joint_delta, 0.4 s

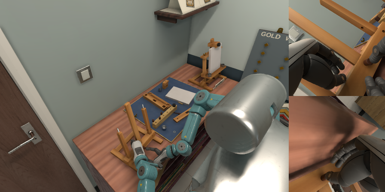R joints 76 21 -122 111 -22 -57 -3, 464 16 839, 98 10 -17, -17 85 -49, 21, tips 17 30 124, 24 66 125, 7 66 126. L joints 21 25 -46 114 -19 -42 39, 516 57 872, 60 -14 -79, -69 41 -59, 8, tips 15 -36 123, 23 -58 125, 6 -58 125. Torso joints 297. Base. Camera 67 376 1696, 56 -53 -64, -72 -69 -6

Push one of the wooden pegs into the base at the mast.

R481555520594511432553504t499497500i500500500m500500500 L526496493507531467485525t505526503i500500500m500500500
